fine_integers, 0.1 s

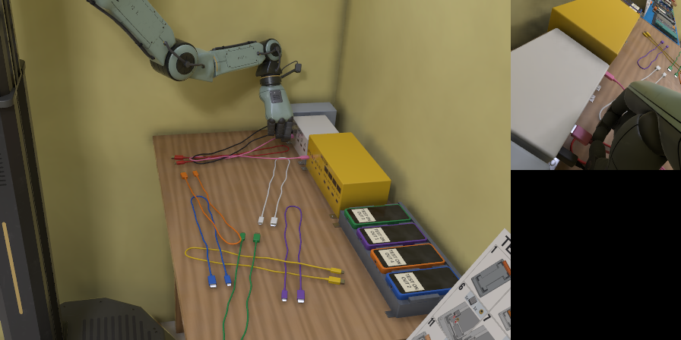R 629 215 37, 7 15 -99, 2 -99 -15, 0, tips 22 50 129, 25 66 131, 8 54 77, -13 51 68. Base. Camera 158 -1333 830, 22 84 -49, 97 -22 5
62943,21512,3689,-29883,-210,-1012,0,2185,4974,12912,2472,6557,13090,838,5419,7684,-1344,5121,6797,0,0,0

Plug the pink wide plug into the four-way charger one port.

63842,21510,3953,-29872,-447,-896,0,2506,6952,11601,2875,4740,11877,839,5422,7677,-1344,5142,6866,20,0,-2
